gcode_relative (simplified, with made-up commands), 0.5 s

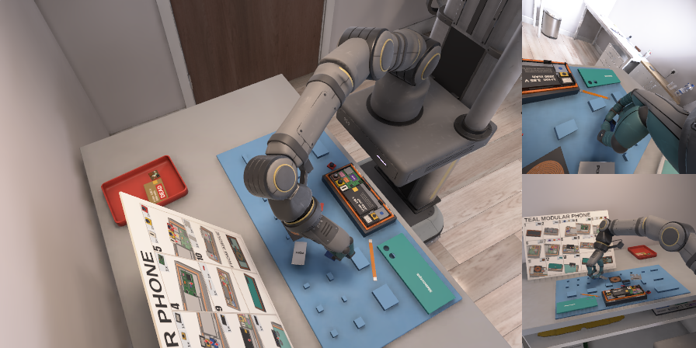R 467 303 860, -11 -6 -99, -45 89 0, 0, tips 15 30 91, 15 46 92, 6 38 53. Base. Camera 684 509 1490, -23 -54 -81, -89 45 -4

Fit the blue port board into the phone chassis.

G91 G1 X-6.1 Y0.7 Z18.5 A1.0 B-0.1 C-18.7 S0.0
